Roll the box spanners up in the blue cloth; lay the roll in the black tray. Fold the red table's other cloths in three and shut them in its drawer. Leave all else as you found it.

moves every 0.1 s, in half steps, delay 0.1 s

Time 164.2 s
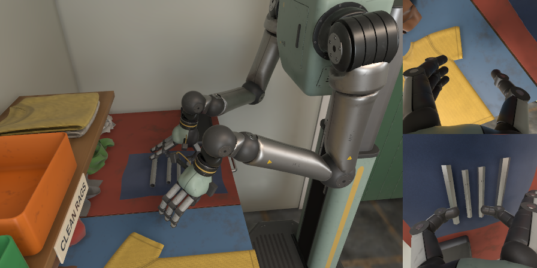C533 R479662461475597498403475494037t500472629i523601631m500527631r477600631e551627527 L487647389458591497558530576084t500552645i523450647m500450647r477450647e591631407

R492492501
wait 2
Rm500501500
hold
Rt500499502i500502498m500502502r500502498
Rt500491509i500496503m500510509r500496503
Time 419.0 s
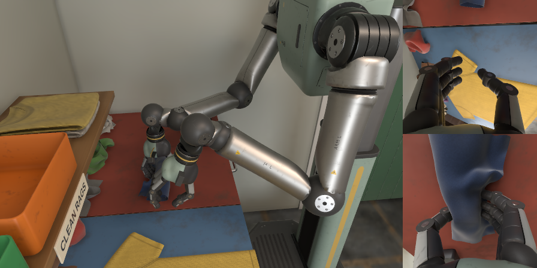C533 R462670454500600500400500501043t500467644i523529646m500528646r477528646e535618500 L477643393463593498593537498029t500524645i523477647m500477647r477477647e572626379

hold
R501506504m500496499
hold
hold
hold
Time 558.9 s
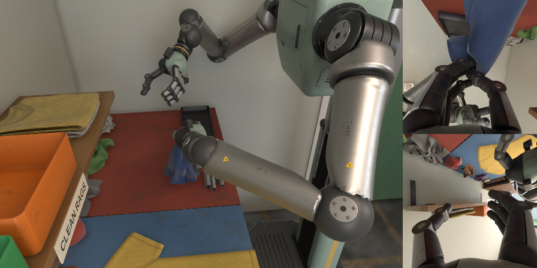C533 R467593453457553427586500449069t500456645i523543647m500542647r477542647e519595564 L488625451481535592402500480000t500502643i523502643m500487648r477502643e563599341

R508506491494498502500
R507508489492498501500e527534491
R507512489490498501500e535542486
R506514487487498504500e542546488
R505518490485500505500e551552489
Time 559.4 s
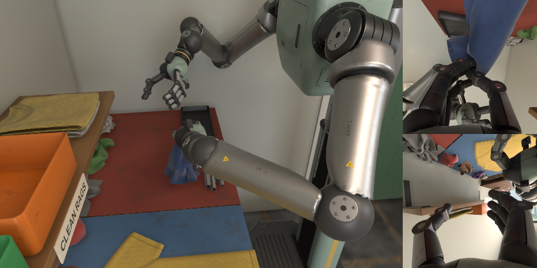C533 R468595450458547423587497451069t500456645i523543647m500542647r477542647e523601562 L488624451481535592402500480000t500502643i523502643m500487648r477502643e563599341

R501522496485504505500e559552487
R499528503487506504500e571552485
R497532509487508504500e579552484
R496536518487512506500e585550484
R494544527491516505500e592546484
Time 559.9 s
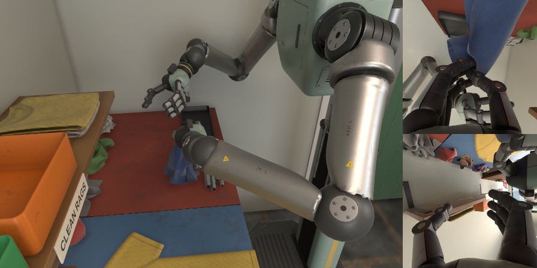C533 R467603450452535419585494447069t500456645i523543647m500542647r477542647e540615559 L488625451481535592402500480000t500502643i523502643m500487648r477502643e563599341

R493550536493520504500e592536484
R494556544497522503500e594532486
R496560552501522502500e592524484
R499562555503522501500e589516483
R504562556504520501500e584510485
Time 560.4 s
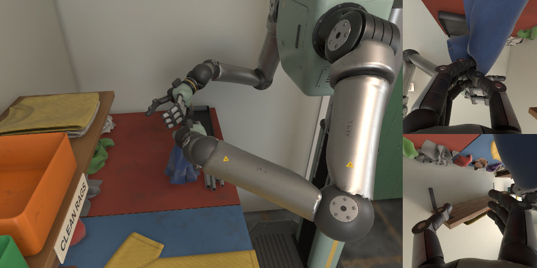C533 R465618462438531428574494433069t500456645i523543647m500542647r477542647e565624555 L488624451482535592402500480000t500502643i523502643m500487648r477502643e563599341

R508560554506520500500e575508486
R511554551508518499500e564504489
R513546544508514499500e552500491
R510534537508512497500e539498491
R508524525506508498500e527498493
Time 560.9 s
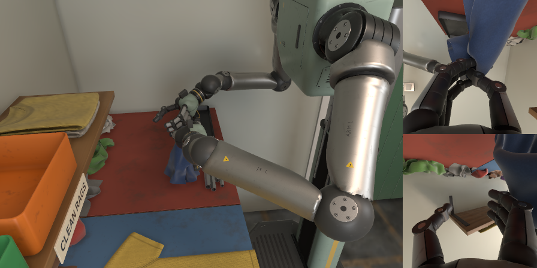C533 R467633475428536441563499422069t500456645i523543647m500543647r477542647e585626553 L488624451481535592402500480000t500502643i523502643m500487648r477502643e563599341

R506512513
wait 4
R501498502
hold
hold
R502498499 L496492499500498500500
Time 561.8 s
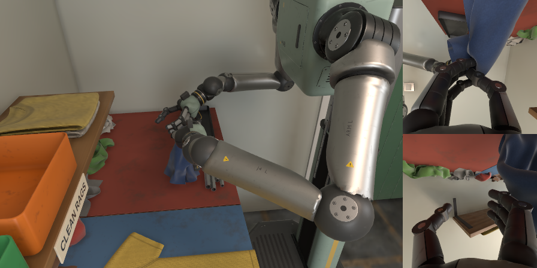C533 R467636478426538444561500421069t500456645i523543647m500543647r477542647e588625552 L488625451481535592402500480000t500502643i523502643m500487648r477502643e563599341

L489484499502496499500
L483478499502492499500
L479474501501488502500
L477470499501488502500
L477468499502488499500
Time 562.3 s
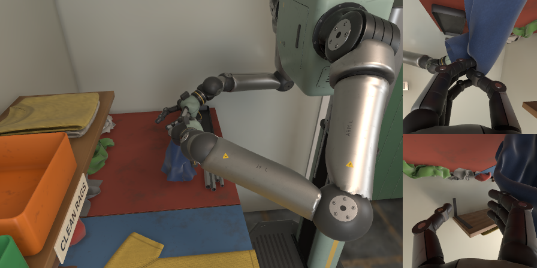C533 R467635478426538444561500421069t500456645i523543647m500543647r477542647e588625552 L484620450476534591403500475000t500502643i523502643m500487648r477502643e562599341

L474468498502486499500
L474468498503486501500
L474468498503486501500
L472466499503486501500
L473466501503486501500
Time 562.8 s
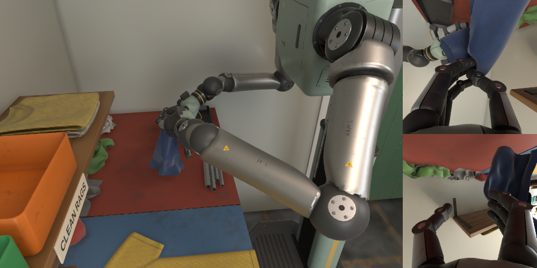C533 R467635478426538444561500421069t500456645i523543647m500543647r477542647e588625552 L476612450465532588407500463000t500502643i523502643m500487648r477502643e561599342

L473470502500486500500
L473472507500488500500
L472472509501488502500
L471474514500488500500
L472474516500488500500
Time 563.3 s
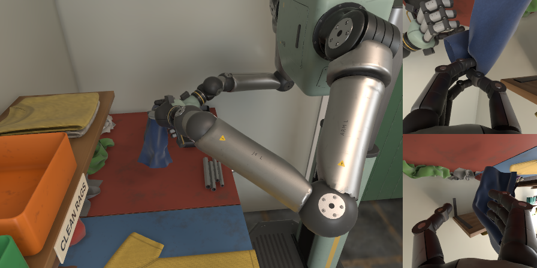C533 R467635478426538444561500421069t500456645i523543647m500543647r477542647e588625552 L468604450455531584412500452000t500502643i523502643m500487648r477502643e557600344

L470476516500488500500
L470476518500490500500
L472476518500490500500
L472476518500488500500
L473478515500488500500
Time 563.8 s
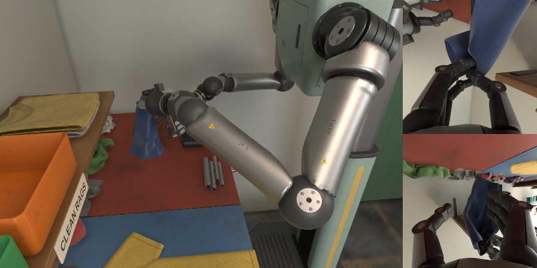C533 R467635478426538444561500421069t500456645i523543647m500543647r477542647e588625552 L459598455446531579418501443000t500502643i523502643m500487648r477502643e549601350

L475480515498490501500
L481482513498492501500
L486486509
L493490504501498502500
hold
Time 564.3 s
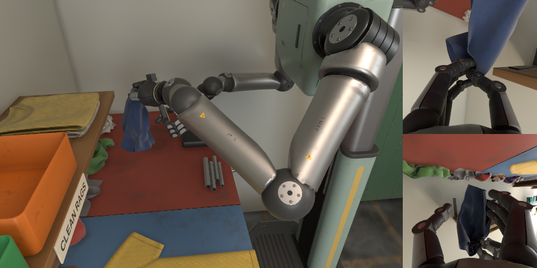C533 R467635478426538444561500421069t500456645i523543647m500543647r477542647e588625552 L452594458440532574422500437000t500502643i523502643m500487648r477502643e542601355

hold
hold
hold
hold
hold
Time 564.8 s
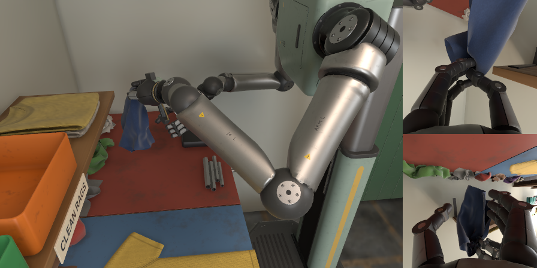C533 R467635478426538444561500421069t500456645i523543647m500543647r477542647e588625552 L452593458440531574423500437000t500502643i523502643m500487648r477502643e542601355

hold
hold
hold
hold
hold
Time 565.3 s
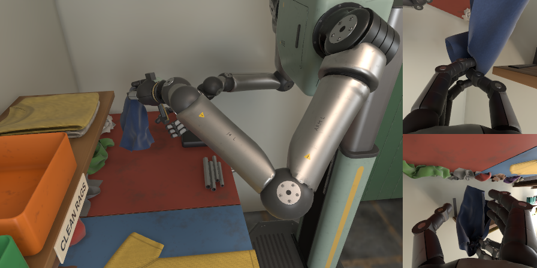C533 R467635478426538444561500421069t500456645i523543647m500543647r477542647e588625552 L452593458440531574423500437000t500502643i523502643m500487648r477502643e542601355

hold
hold
hold
hold
hold
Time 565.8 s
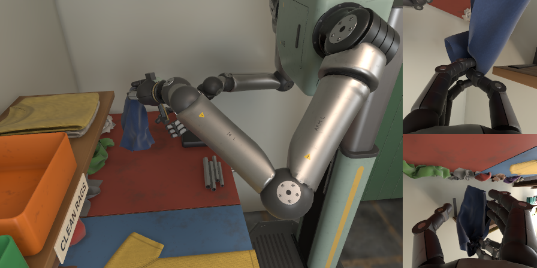C533 R467635478426538444561500421069t500456645i523543647m500543647r477542647e588625552 L452593458440531574423500437000t500502643i523502643m500487648r477502643e542601355

hold
hold
hold
hold
hold
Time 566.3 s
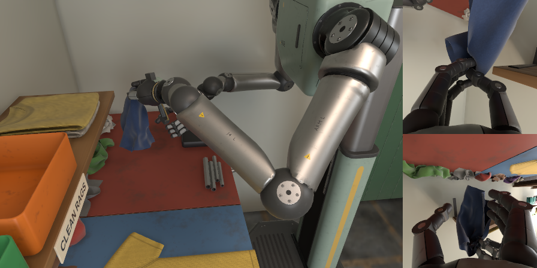C533 R467635478426538444561500421069t500456645i523543647m500543647r477542647e588625552 L452593458440531574423500437000t500502643i523502643m500487648r477502643e542601355

hold
hold
hold
hold
hold
hold
